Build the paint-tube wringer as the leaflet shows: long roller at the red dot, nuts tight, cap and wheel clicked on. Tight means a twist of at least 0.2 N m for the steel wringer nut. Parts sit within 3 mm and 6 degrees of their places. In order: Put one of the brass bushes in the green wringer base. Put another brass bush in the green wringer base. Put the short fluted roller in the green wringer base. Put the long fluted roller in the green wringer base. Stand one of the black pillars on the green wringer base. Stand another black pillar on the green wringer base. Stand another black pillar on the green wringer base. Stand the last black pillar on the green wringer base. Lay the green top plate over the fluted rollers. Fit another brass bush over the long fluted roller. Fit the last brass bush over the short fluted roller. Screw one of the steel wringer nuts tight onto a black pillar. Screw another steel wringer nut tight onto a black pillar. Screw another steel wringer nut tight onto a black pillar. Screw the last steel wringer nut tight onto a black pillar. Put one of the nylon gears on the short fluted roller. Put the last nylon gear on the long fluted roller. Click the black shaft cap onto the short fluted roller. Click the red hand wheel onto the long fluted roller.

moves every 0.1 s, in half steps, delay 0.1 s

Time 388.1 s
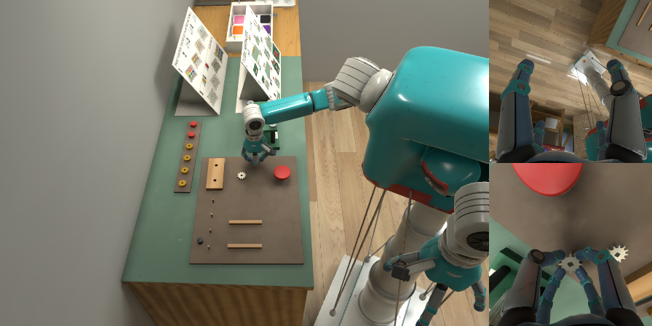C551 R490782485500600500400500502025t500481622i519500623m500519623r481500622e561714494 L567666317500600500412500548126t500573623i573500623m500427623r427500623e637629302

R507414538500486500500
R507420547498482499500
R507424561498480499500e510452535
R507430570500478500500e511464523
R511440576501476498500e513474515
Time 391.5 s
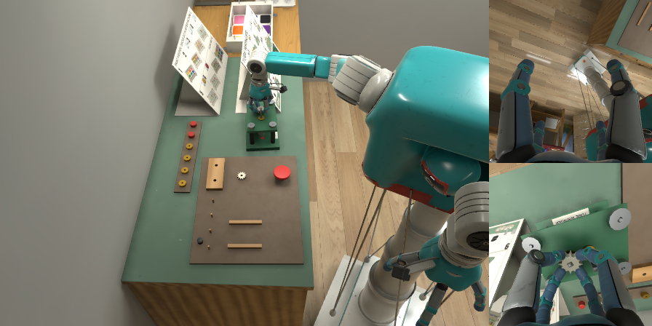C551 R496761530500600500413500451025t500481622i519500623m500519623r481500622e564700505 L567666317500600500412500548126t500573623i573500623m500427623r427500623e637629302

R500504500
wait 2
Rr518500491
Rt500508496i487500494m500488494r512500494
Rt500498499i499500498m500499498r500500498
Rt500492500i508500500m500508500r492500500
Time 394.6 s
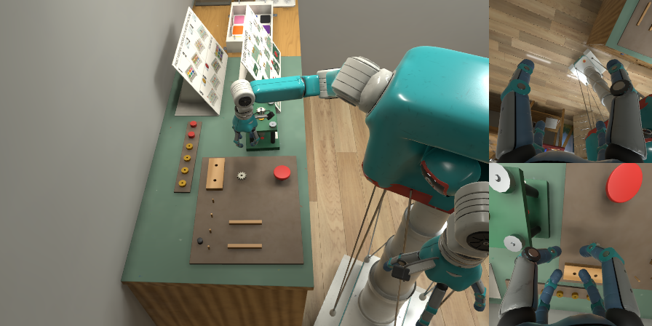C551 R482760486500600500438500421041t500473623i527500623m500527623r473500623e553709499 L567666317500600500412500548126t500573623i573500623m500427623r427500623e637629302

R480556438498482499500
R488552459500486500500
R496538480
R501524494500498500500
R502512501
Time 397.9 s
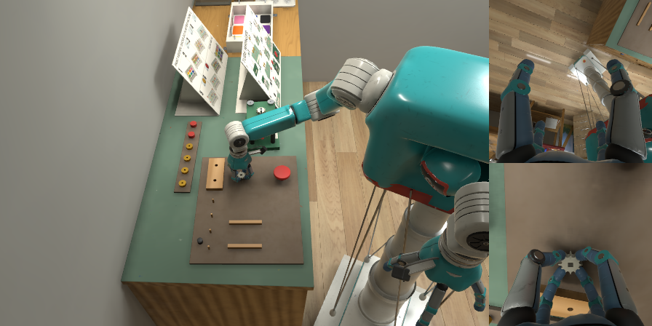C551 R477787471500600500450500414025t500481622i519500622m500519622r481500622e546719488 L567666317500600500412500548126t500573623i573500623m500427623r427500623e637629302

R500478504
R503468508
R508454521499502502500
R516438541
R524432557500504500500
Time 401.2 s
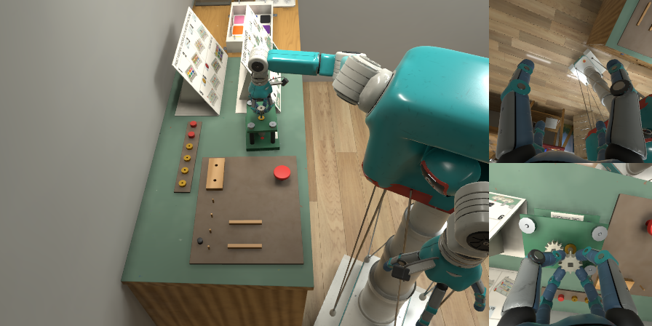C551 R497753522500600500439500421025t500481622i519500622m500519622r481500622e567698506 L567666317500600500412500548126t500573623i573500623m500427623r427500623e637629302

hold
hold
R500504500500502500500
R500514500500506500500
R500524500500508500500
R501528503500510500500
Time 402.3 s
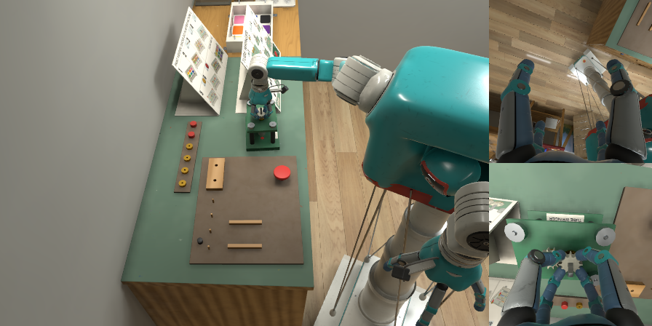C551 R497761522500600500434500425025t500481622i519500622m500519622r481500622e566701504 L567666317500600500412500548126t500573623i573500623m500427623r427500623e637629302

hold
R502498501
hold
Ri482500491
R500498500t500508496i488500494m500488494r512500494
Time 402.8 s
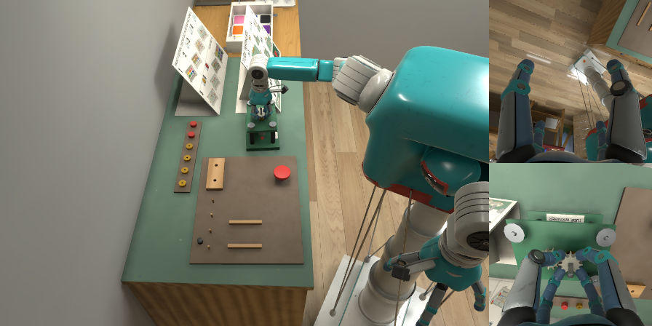C551 R497761522500600500434500424025t500481622i519500622m500519622r481500622e566701504 L567666317500600500412500548126t500573623i573500623m500427623r427500623e637629302

Rt500498499i500500499m500500499r500500499
Rt500491501i509500501m500509501r491500501
Rt500490501i510500501m500510501r490500501
Rt500491501i510500501m500510501r490500501
Rt500496500i505500500m500505500r495500500
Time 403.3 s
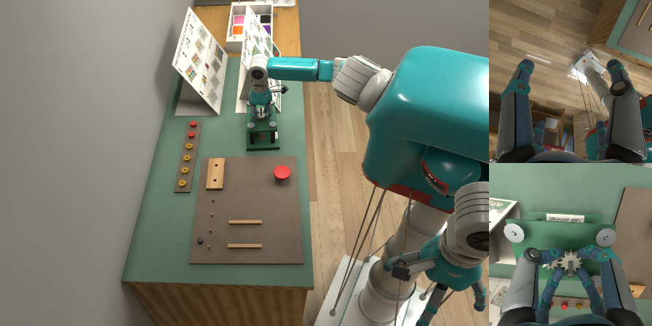C551 R497761522500600500434500424038t500474623i525500623m500525623r475500623e566701504 L567666317500600500412500548126t500573623i573500623m500427623r427500623e637629302

Rt500499500i501500500m500501500r499500500
Rt500501500
R500496500
R500494500
R502492501
R502490501
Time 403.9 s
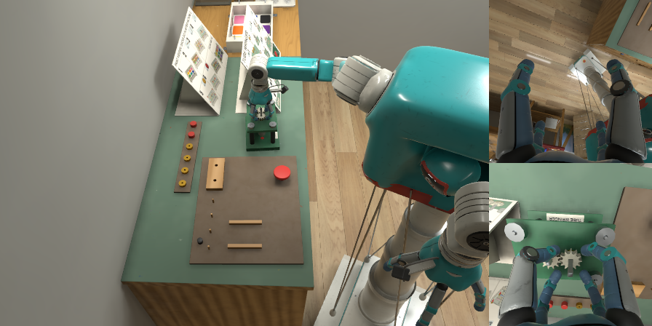C551 R497760522500600500434500424046t500471623i530500623m500530623r470500623e566701504 L567666317500600500412500548126t500573623i573500623m500427623r427500623e637629302

R500490500
R500492500
hold
hold
hold
R500486500t500505500i495500500m500495500r505500500
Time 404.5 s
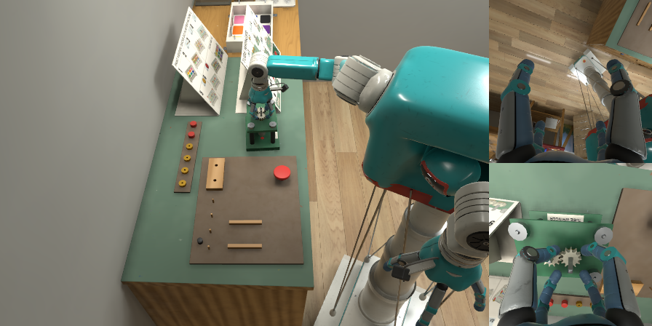C551 R497759522500600500435500424045t500471623i529500623m500529623r471500623e567701504 L567666317500600500412500548126t500573623i573500623m500427623r427500623e637629302

R500470500
R498452499500502500500t500505500i495500500m500495500r505500500
R495444491500504500500t500505500i495500500m500495500r505500500
R482450463500508500500t500503499i496500499m500496499r504500499e490500502
R470462436500510500500t500507497i489500496m500490496r510500496
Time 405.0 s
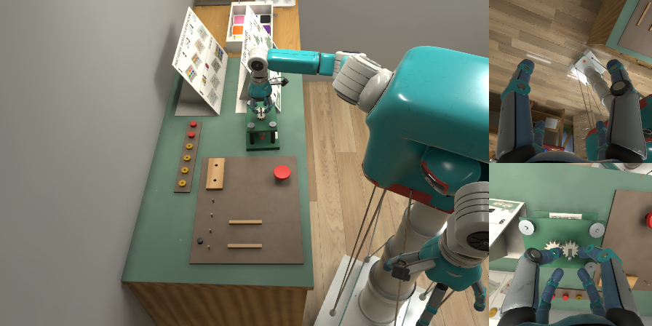C551 R496750521500600500433500425034t500477623i524500623m500524623r476500623e567697506 L567666317500600500412500548126t500573623i573500623m500427623r427500623e637629302

R461478413500512500500t500503499i496500499m500497499r504500499
R458490406500514500500t500506498i492500497m500492497r508500497
R457498403500514500500t500497502i504500502m500504502r496500502
R457502403500514500500m500503502r496500502
R456504400499512502500e442514487
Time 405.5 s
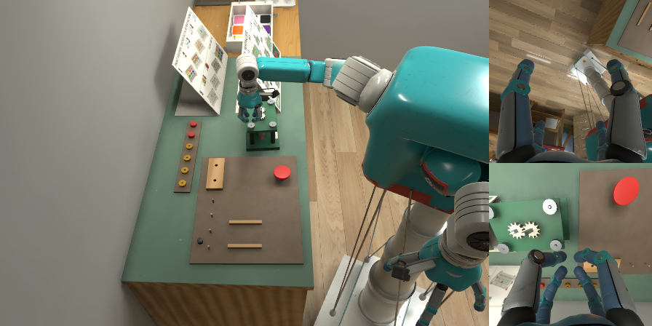C551 R488745502500600500426500433020t500483621i516500621m500517621r484500621e558703504 L567666317500600500412500548126t500573623i573500623m500427623r427500623e637629302

R454508399499512502500m500502501e437494497
R456510400500512500500e430488499
R457512403500512500500e427494491
R457514403497514501500e423494484
R455516402497514501500e424506469
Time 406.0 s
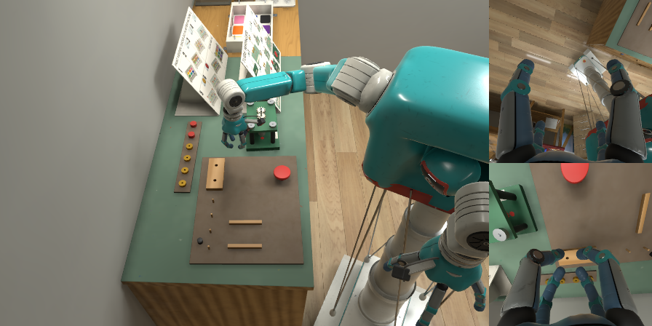C551 R475747475500600501419500441029t500479623i521500623m500521623r479500623e540703501 L567666317500600500412500548126t500573623i573500623m500427623r427500623e637629302

R455518402500512500500e425518452
R458520401500512500500e423510451
R457520403499512502500e427510449
R458522406499512502500
R457524403499512502500
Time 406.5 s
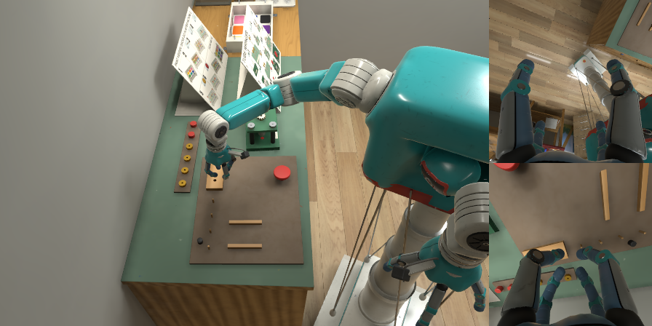C551 R462753446500600500412500453029t500479623i521500623m500521623r479500623e519706490 L567666317500600500412500548126t500573623i573500623m500427623r427500623e637629302

R457526403500512500500
R456530405500512500500
R459534408499512502500
R462540412499514502500
R463542419499514502500
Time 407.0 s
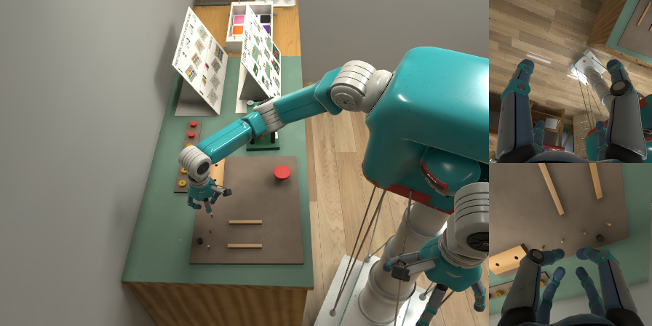C551 R451762420500600500407500463029t500479623i521500623m500521623r479500623e505712468 L567666317500600500412500548126t500573623i573500623m500427623r427500623e637629302

R471544438499510502500
R482544458499508502500
R493534481
R498522495
R502512501
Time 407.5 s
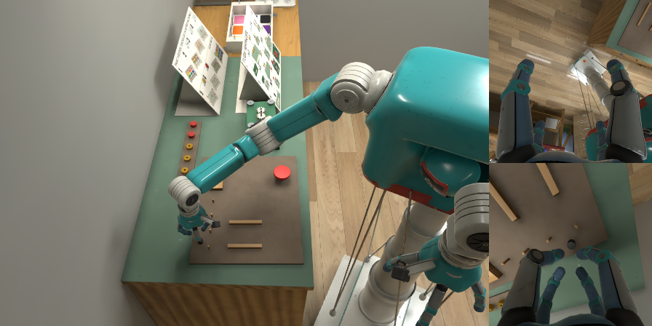C551 R444773405500600500404500472029t500479623i521500623m500521623r479500623e500715451 L567666317500600500412500548126t500573623i573500623m500427623r427500623e637629302

hold
hold
hold
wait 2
R502506501
R504518500
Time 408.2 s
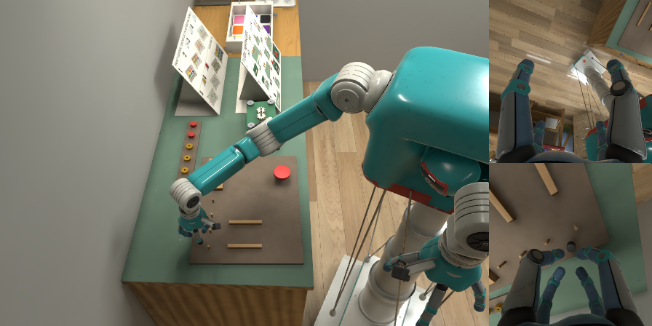C551 R444775405500600500404500471029t500479623i521500623m500521623r479500623e501715450 L567666317500600500412500548126t500573623i573500623m500427623r427500623e637629302

R505530498
R504536500
R503532499
R502524501
R501514503
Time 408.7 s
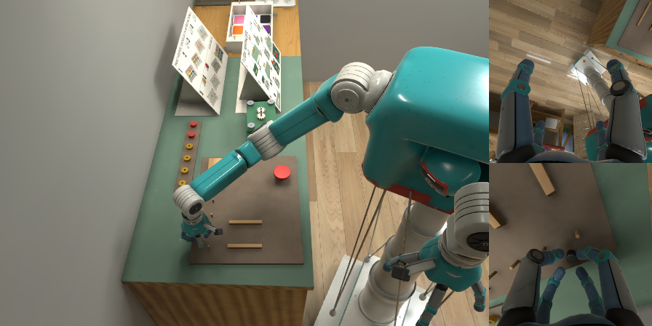C551 R445782404500600500404500471029t500479623i521500623m500521623r479500623e502717448 L567666317500600500412500548126t500573623i573500623m500427623r427500623e637629302

R501508503
hold
hold
hold
R503498499
R503498497
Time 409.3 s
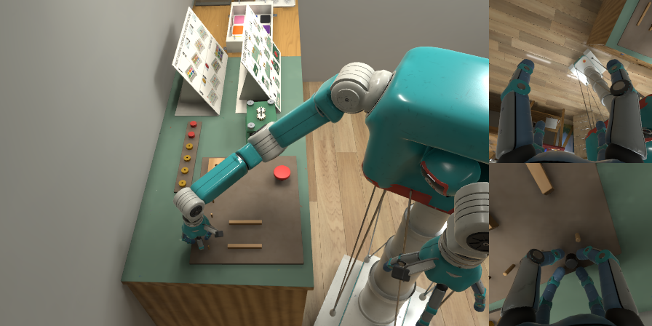C551 R445786404500600500404500471029t500479623i521500623m500521623r479500623e502717447 L567666317500600500412500548126t500573623i573500623m500427623r427500623e637629302

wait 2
R502498501
hold
Rt500505500i496500500m500496500r504500500
Ri495500500r505500500
Rt500506500m500495500
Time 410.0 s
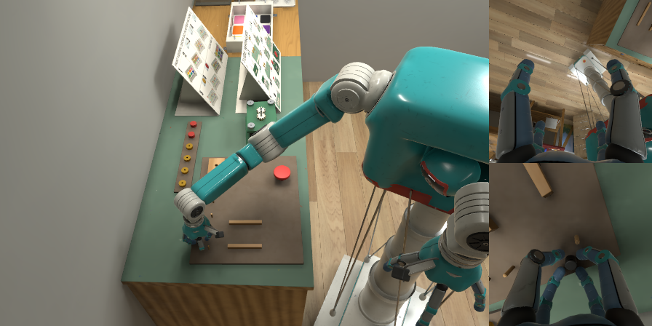C551 R445786404499600500404500471025t500481623i520500623m500520623r480500623e502718447 L567666317500600500412500548126t500573623i573500623m500427623r427500623e637629302

Rt500506500i495500500m500495500r505500500
Rt500505500i495500500m500495500r505500500
Rt500506500i495500500m500495500r505500500
Rt500501500i495500500m500500499r501500500
Rt500504497i495500497m500494497r506500497
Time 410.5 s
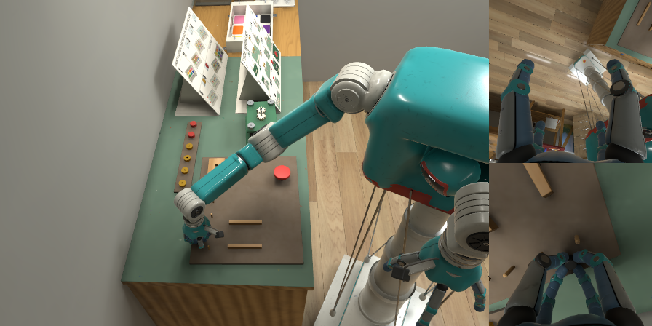C551 R445786404500600500404500471014t500487624i514500624m500515624r485500624e502718447 L567666317500600500412500548126t500573623i573500623m500427623r427500623e637629302

Rt500511494i486500492m500484492r515500492
Rt500516490i479500486m500478487r522500486
R500496500t500513493i484500490m500482490r518500490
R502490501i484500491m500483491r517500491
R501480503t500511494
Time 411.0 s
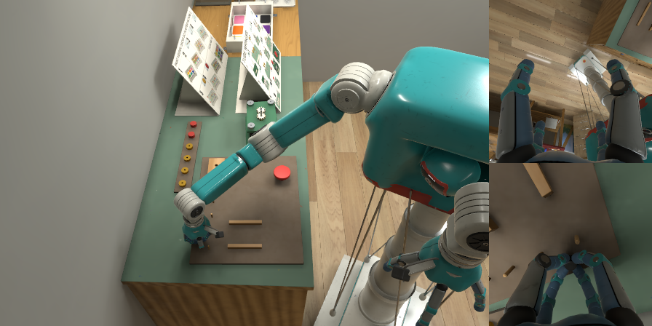C551 R445786404500600500404500471011t500489623i512500622m500513623r487500623e502718447 L567666317500600500412500548126t500573623i573500623m500427623r427500623e637629302

R501470507
R507460514500498500500
R515448538500494500500
R526442563499490497500
R534444580499488497500t500512493m500482489r518500489
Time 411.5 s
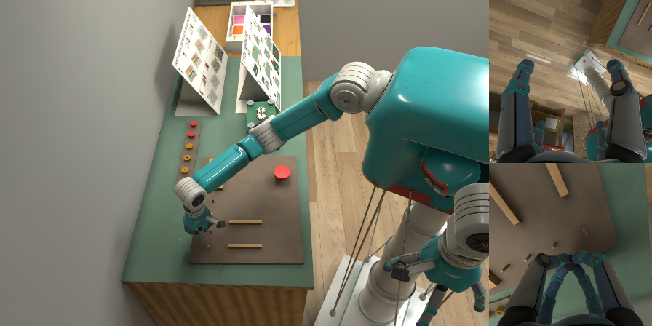C551 R447776409499600500405499469011t500489623i512500622m500514623r487500623e503716454 L567666317500600500412500548126t500573623i573500623m500427623r427500623e637629302

R537448587500488500500t500514492i481500489m500480488r520500488
R539454593500490500500t500515491i479500487m500477486r522500486
R538458595501490498500t500516490i478500486m500477485r523500485
R540460595501490498500
R540462595500490500500
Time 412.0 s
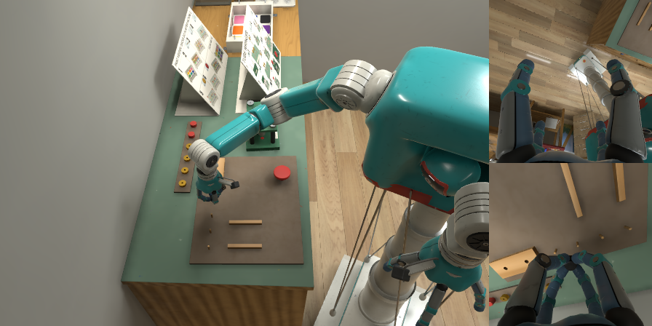C551 R456764431500600500408500460011t500489623i512500622m500513622r487500623e512711478 L567666317500600500412500548126t500573623i573500623m500427623r427500623e637629302

R540466595500490500500
R539468597501488498500
R541468598499490497500
R541470598498490499500
R541472598500490500500e570466550
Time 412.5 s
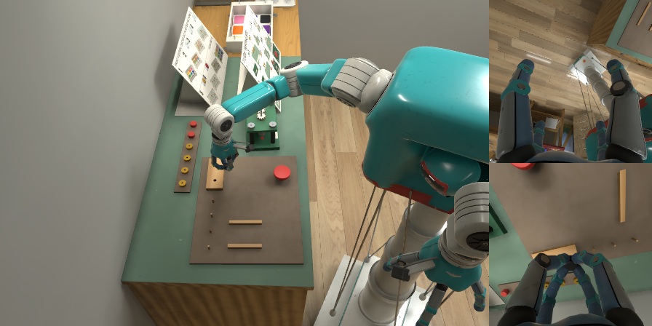C551 R467756457500600500413500451011t500489623i512500622m500513622r487500622e527701498 L567666317500600500412500548126t500573623i573500623m500427623r427500623e637629302

R540472600500488500500
R540474600501490498500
R541474598501490498500e569474527
R540476600500490500500e573504509
R542480601500490500500e569510503
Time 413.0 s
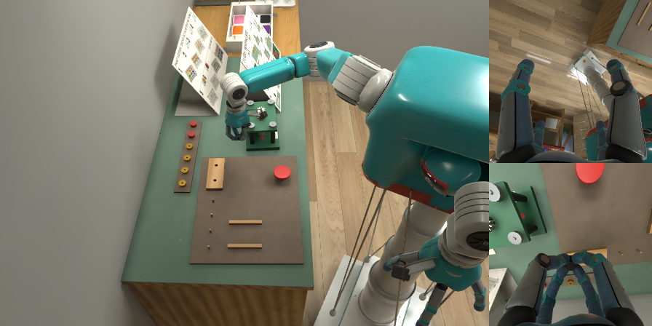C551 R479748486500600500419500442011t500489623i512500622m500513622r487500622e545692509 L567666317500600500412500548126t500573623i573500623m500427623r427500623e637629302

R542482601501488498500e559504501
R542484601501488498500e551502499
R540488600500488500500e545510494
R540494600500488500500e537504495
R539502597502488501500e528506493
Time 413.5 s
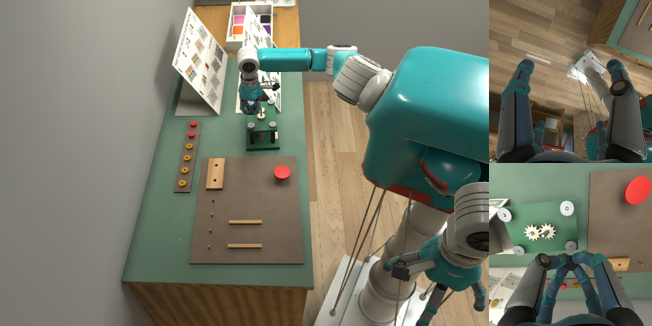C551 R489744513500600499425499434011t500489623i512500622m500513622r487500622e561694509 L567666317500600500412500548126t500573623i573500623m500427623r427500623e637629302

R538512590503488499500e520504496
R526526563501490498500e511508496
R514534535500494500500e502518490
R503534512e497528483
R501526503e496524485
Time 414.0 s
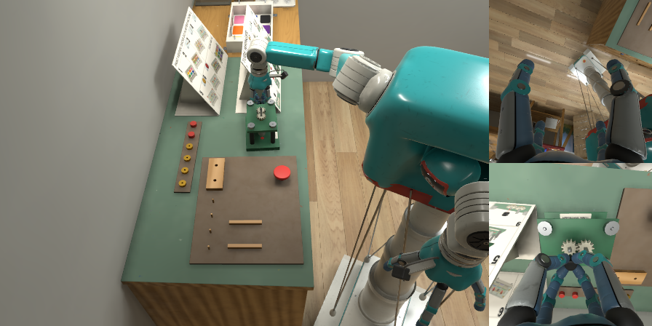C551 R497751530500600499431499428011t500489623i512500622m500513622r487500622e565696507 L567666317500600500412500548126t500573623i573500623m500427623r427500623e637629302

R500514500e497514492
Re499506497
hold
hold
hold
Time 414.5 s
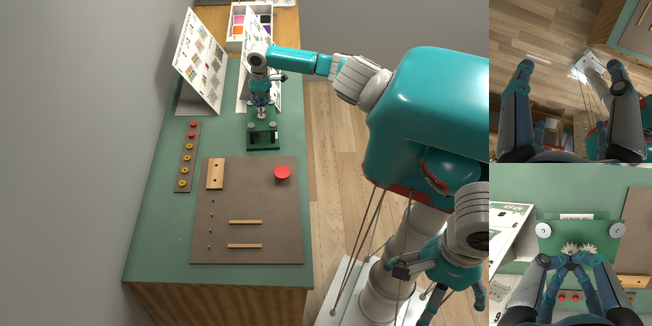C551 R496754530500600500431500428011t500489623i512500622m500513622r487500622e564700505 L567666317500600500412500548126t500573623i573500623m500427623r427500623e637629302

R500500500
R502504501
R502510501
R502514501
R500512500
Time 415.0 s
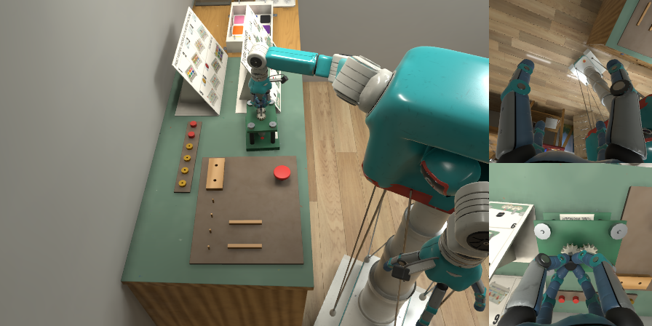C551 R497755530500600500431500428011t500489623i512500622m500513622r487500622e564700505 L567666317500600500412500548126t500573623i573500623m500427623r427500623e637629302

R500508500
R500504500
R500504500
hold
hold
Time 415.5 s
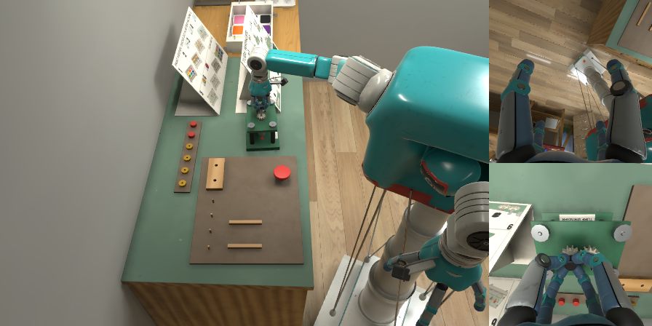C551 R497758530500600500431500428011t500489623i512500622m500513622r487500622e564701505 L567666317500600500412500548126t500573623i573500623m500427623r427500623e637629302

hold
R502504501
R502512501
R500514500
R500512500
R500514500500498500500
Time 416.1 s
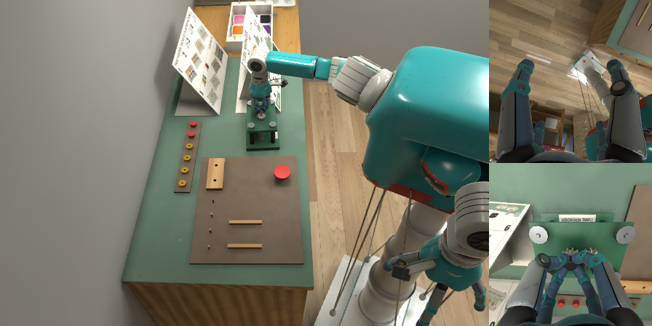C551 R497759530500600500431500428011t500489623i512500622m500513622r488500622e564702504 L567666317500600500412500548126t500573623i573500623m500427623r427500623e637629302

R500516500m499478487
hold
hold
R500504500
R500496500
R500492500
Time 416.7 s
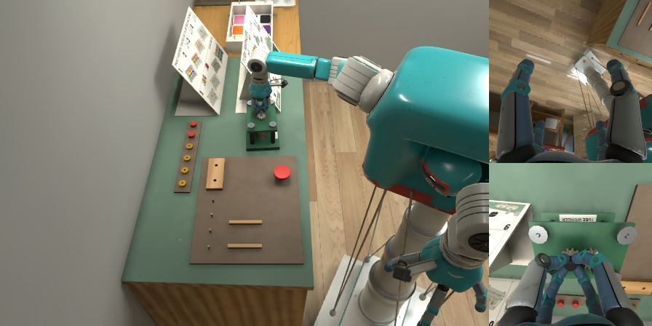C551 R497760530499600500431500427011t500489623i512500622m500513622r488500622e564702504 L568666317500600500412500548126t500573623i573500623m500427623r427500623e637629302

R500490500
Rm499477486
R500492500
hold
hold
R500496500t500508496i488500494m499488494r512500494
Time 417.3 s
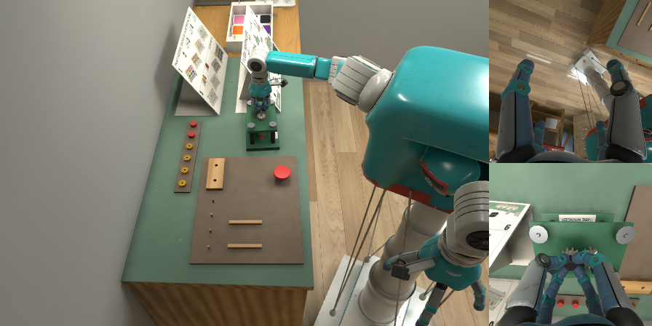C551 R497759530500600500431500427011t500489623i512500622m500513622r488500622e564701504 L567666317500600500412500548126t500573623i573500623m500427623r427500623e637629302

R500500500t500499500i499500500m500499500r501500500
Rt500498500i501500500m500501500r499500500
Rt500498500i503500500m500503500r498500500
R502498501t500497499i503500499m500504499r497500499
Rt500494500i506500500m500506500r494500500
R500496500m500504500
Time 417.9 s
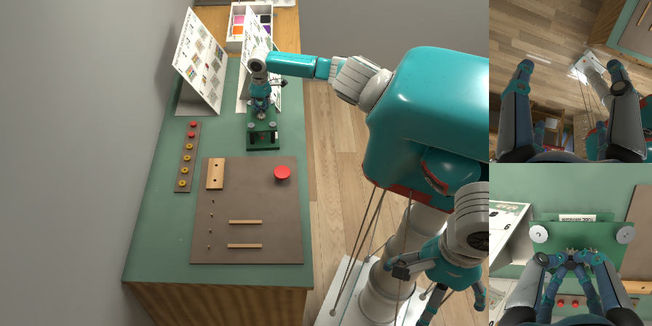C551 R497759530500600500431500427017t500485623i515500623m500516623r485500623e564701504 L567666317500600500412500548126t500573623i573500623m500427623r427500623e637629302

R500494500
hold
Rt500499500
hold
hold
R500488500t500492500i509500500m500509500r492500500
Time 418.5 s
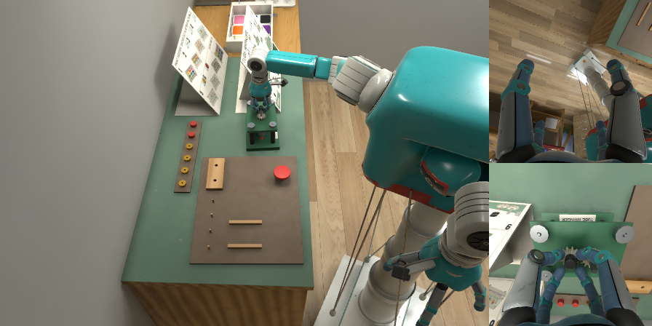C551 R497759530500600500431500427027t500480623i520500623m500520623r479500623e564701505 L567666317500600500412500548126t500573623i573500623m500427623r427500623e637629302

R500478496t500483500i517500500m500517500r484500500
R498470486t500479500i521500500m500521500r479500500
R498470471i516500500
R496474443
R495482421e509520485
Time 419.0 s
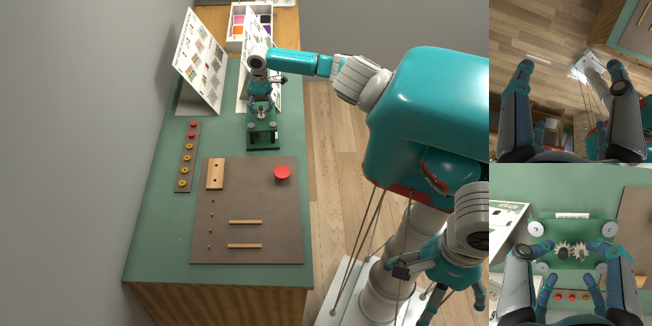C551 R496753525500600500431500427068t500459623i540500623m500540623r460500623e565700505 L567666317500600500412500548126t500573623i573500623m500427623r427500623e637629302

R498490409i502500500m500502500e510528478
R504496405
R513502405
R520508405
R525512408
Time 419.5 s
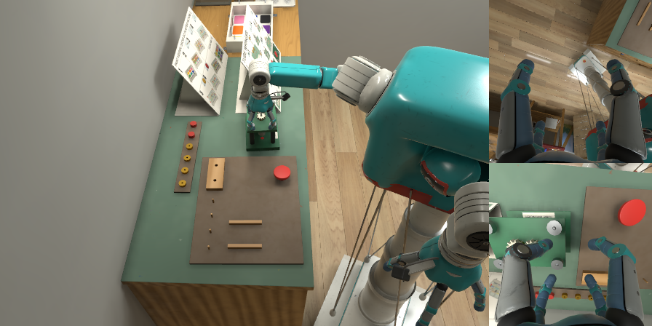C551 R497751503500600500431500427072t500457623i542500623m500542623r458500623e569706500 L567666317500600500412500548126t500573623i573500623m500427623r427500623e637629302

R530516410
R538520414e532532460
R543524416
R547530423
R547534431
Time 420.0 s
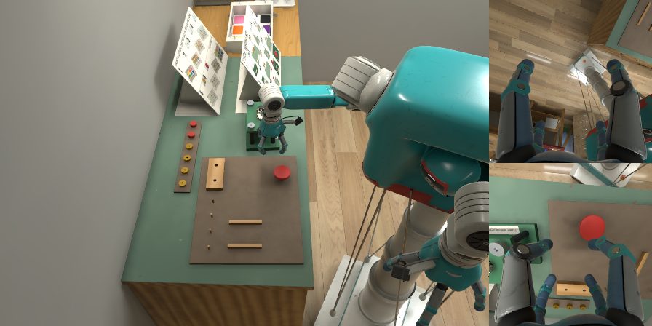C551 R507757477500600500431500427072t500457623i542500623m500542623r458500623e576714491 L567666317500600500412500548126t500573623i573500623m500427623r427500623e637629302

R537538449
R526536468
R513530486
R505522498
R501512503
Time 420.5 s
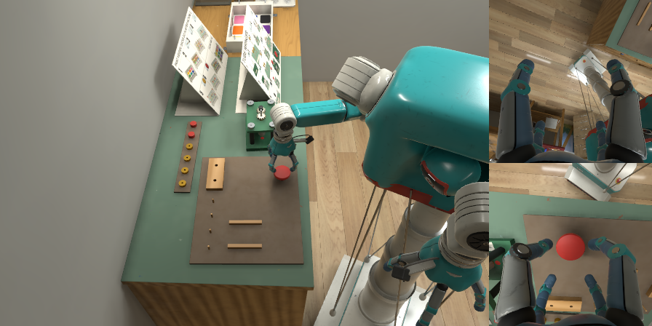C551 R514767467500600500431500427072t500457623i542500623m500542623r458500623e584717483 L567666317500600500412500548126t500573623i573500623m500427623r427500623e637629302

hold
R500498500
hold
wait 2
R499510502
R499524502
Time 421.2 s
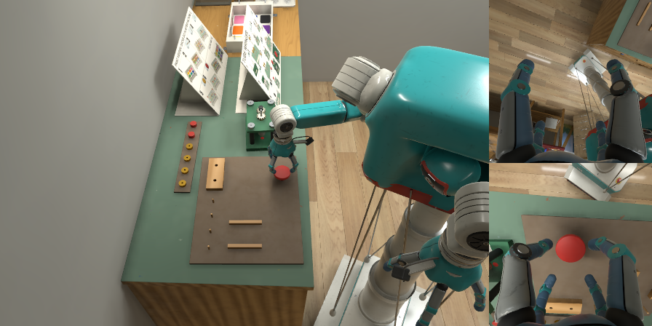C551 R514768467500600500431500427072t500457623i542500623m500542623r458500623e585717482 L567666317500600500412500548126t500573623i573500623m500427623r427500623e637629302

R499536502e503510484
R500542500
R500538500
R500528500
R499518502
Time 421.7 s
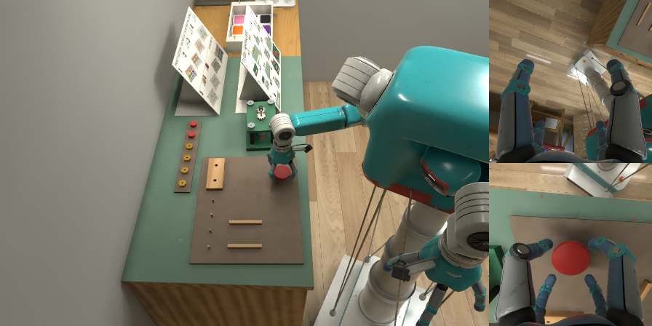C551 R514778467500600500431500427072t500457623i542500623m500542623r458500623e585719479 L567666317500600500412500548126t500573623i573500623m500427623r427500623e637629302

R500508500
R500502500
hold
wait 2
Rt500505500i495500500m500495500r505500500
hold
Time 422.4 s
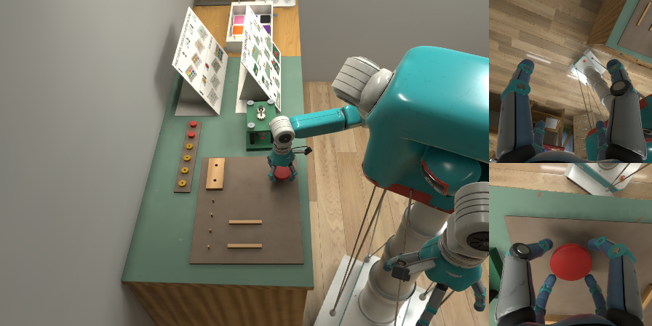C551 R514780467500600500431500427072t500457623i542500623m500542623r458500623e585719479 L567666317500600500412500548126t500573623i573500623m500427623r427500623e637629302

Rt500505500i495500500r505500500
Rt500505500i495500500m500495500r505500500
Rt500505500i495500500m500495500r505500500
Rt500505500i495500500r505500500
Rt500501500i495500500m500495500r505500500
Rt500506498i492500498m500493498r508500498
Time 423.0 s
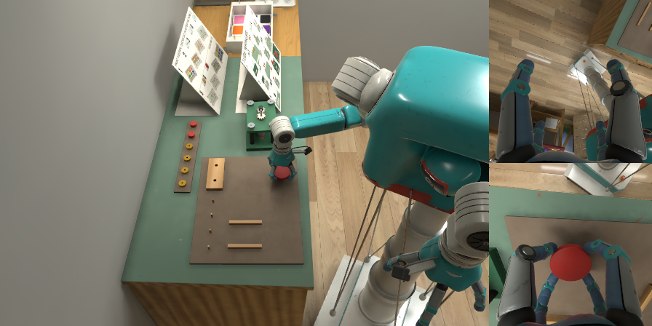C551 R514780467500600500431500427057t500465624i535500623m500535623r465500623e585719479 L567666317500600500412500548126t500573623i573500623m500427623r427500623e637629302

Rt500517495i477500492m500477493r523500492
Rt500527488i464500482m500465483r536500482
R500494500t500529487i461500479m500461480r539500479
R500488500
R500476504
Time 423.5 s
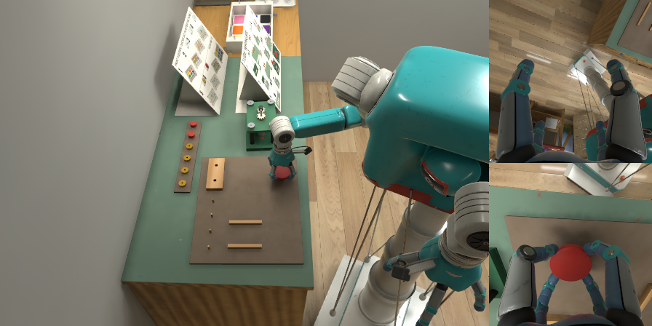C551 R514780467500600500431500427052t500468623i533500623m500533623r468500623e585719479 L567666317500600500412500548126t500573623i573500623m500427623r427500623e637629302

R498466510
R494454523
R486440544
R480430561
R479430570
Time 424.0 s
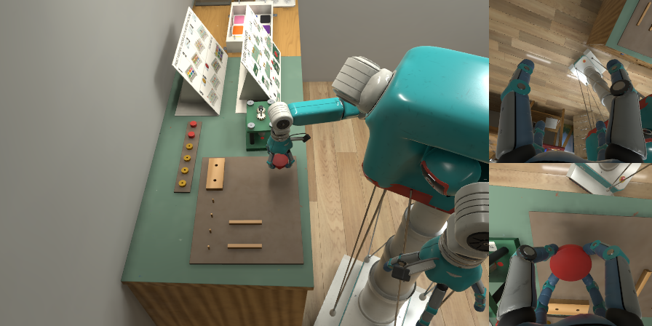C551 R512768474500600500431500427052t500468623i533500623m500533623r468500623e583716484 L567666317500600500412500548126t500573623i573500623m500427623r427500623e637629302

R477434573e480472544
R475436577
R476438579
R476442581
R475446583
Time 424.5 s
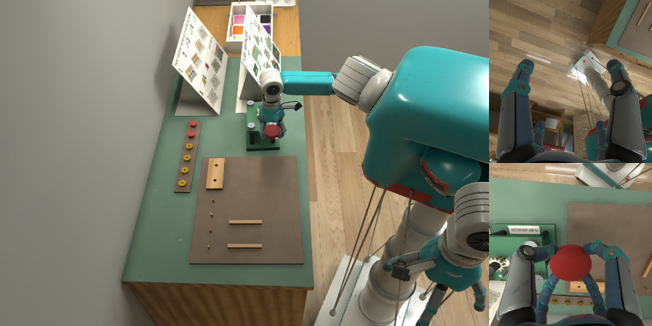C551 R505751494500600500431500427052t500468623i533500622m500533623r468500623e578707496 L567666317500600500412500548126t500573623i573500623m500427623r427500623e637629302

R472448584
R473452587
R474460585
R477476573
R484496554
